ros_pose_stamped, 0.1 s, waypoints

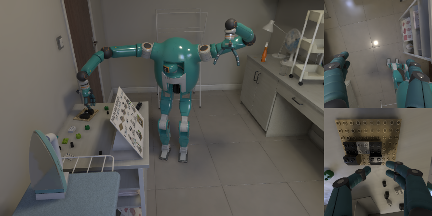R 515 -556 821, -1 10 -99, -100 -2 1, 32, tips 0 -24 144, 12 25 146, -12 25 146. L 359 379 1152, 22 0 -98, 0 -100 0, 126, tips 0 75 145, 12 -74 147, -12 -74 147. Base. Camera 1823 255 1618, -85 -18 -49, -20 98 -1
right_pose: {position: {x: 0.5154, y: -0.5556, z: 0.8211}, orientation: {x: -0.712, y: 0.700, z: 0.038, w: 0.033}}
right_gripper: {position: 0.0325}
right_thumb: {thumb_x: 0.0000, thumb_y: -0.0244, thumb_z: 0.1442}
right_index: {index_x: 0.0115, index_y: 0.0252, index_z: 0.1465}
right_middle: {middle_x: -0.0115, middle_y: 0.0253, middle_z: 0.1460}
left_pose: {position: {x: 0.3591, y: 0.3790, z: 1.1519}, orientation: {x: -0.994, y: -0.001, z: -0.112, w: 0.001}}
left_gripper: {position: 0.1261}
left_thumb: {thumb_x: 0.0000, thumb_y: 0.0751, thumb_z: 0.1454}
left_index: {index_x: 0.0115, index_y: -0.0741, index_z: 0.1465}
left_middle: {middle_x: -0.0115, middle_y: -0.0741, middle_z: 0.1465}
base: {forward: 0.0000, left: 0.0000, turn_left: 0.000}

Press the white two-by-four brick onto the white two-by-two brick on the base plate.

right_pose: {position: {x: 0.5041, y: -0.5348, z: 0.8328}, orientation: {x: -0.762, y: 0.646, z: 0.038, w: 0.034}}
right_gripper: {position: 0.0327}
right_thumb: {thumb_x: 0.0000, thumb_y: -0.0254, thumb_z: 0.1442}
right_index: {index_x: 0.0115, index_y: 0.0267, index_z: 0.1465}
right_middle: {middle_x: -0.0115, middle_y: 0.0249, middle_z: 0.1459}
left_pose: {position: {x: 0.3589, y: 0.3791, z: 1.1520}, orientation: {x: -0.994, y: 0.000, z: -0.109, w: 0.000}}
base: {forward: 0.0004, left: -0.0004, turn_left: 0.000}
